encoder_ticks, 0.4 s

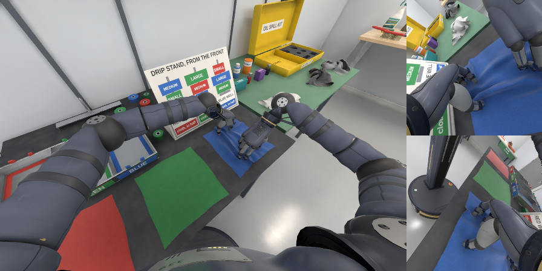R joints 43 56 -43 101 104 -95 -81, 416 -250 15, 0 1 -100, -48 87 1, 71, tips 15 3 124, 21 82 126, 4 95 125, -12 62 122, -28 61 109. L joints 78 0 -90 70 72 -49 11, 556 -173 15, 0 0 -100, -49 87 0, 53, tips 14 -12 124, 21 -71 124, 4 -89 125, -12 -82 122, -27 -86 110. Torso joints 641. Base. Head -8 50. Camera 124 -9 508, 64 -9 -76, -14 -99 0
2532,2681,1559,3200,3234,970,1124,71,15,3,124,21,82,126,4,95,125,-12,62,122,-28,61,109,2939,2052,1023,2839,2869,1487,2179,53,14,-12,124,21,-71,124,4,-89,125,-12,-82,122,-27,-86,110,641,0,0,2048,1958,2617

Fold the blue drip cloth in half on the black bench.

2532,2680,1557,3199,3232,970,1124,40,16,27,123,21,72,124,4,88,125,-12,84,122,-28,86,109,2934,2053,1022,2838,2867,1494,2177,17,16,-36,120,21,-59,123,4,-75,124,-12,-70,122,-28,-90,109,640,0,0,2048,1958,2617
